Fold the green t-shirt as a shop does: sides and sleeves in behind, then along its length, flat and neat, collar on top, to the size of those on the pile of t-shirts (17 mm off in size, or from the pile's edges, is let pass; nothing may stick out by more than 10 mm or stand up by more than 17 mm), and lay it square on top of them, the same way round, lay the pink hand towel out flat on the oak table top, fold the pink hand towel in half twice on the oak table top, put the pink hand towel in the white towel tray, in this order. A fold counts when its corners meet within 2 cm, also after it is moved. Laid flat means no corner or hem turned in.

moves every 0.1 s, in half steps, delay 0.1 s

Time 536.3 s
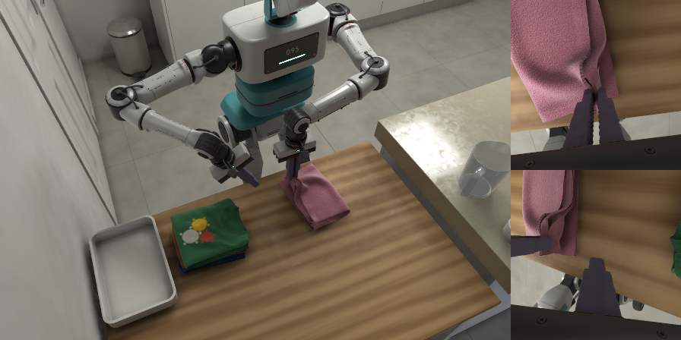C551 R493770451549586514420550467000e394702477 L522777461498600499408498461008e586701504

L485522499497500510500
L490518497498500508500
L495512497497500505500
L496506498
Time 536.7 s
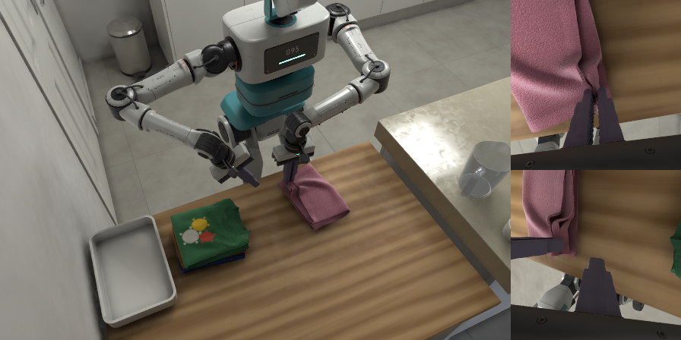C551 R493770451549586514420550467000e394702477 L520781461493600497408492461008e587704504

hold
hold
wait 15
L497502501498500504500
L494502499498500508500
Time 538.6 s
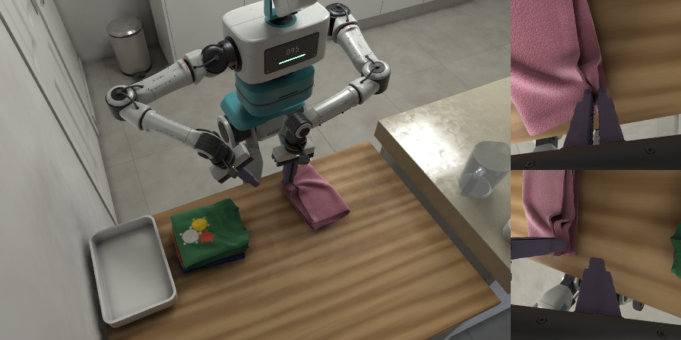C551 R493770451549586514420550467000e394702477 L519781461492600496408491461008e587704504

L492500498497500510500
L492500498495500509506
L492500498497500505500
L493500496498500504518
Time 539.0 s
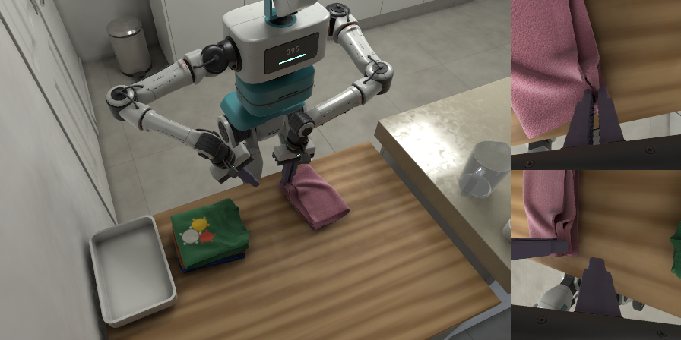C551 R493770451549586514420550467000e394702477 L518782460487599494409485461008e589705505

L490500497
L489500494500500500512
L489498494
L490498497
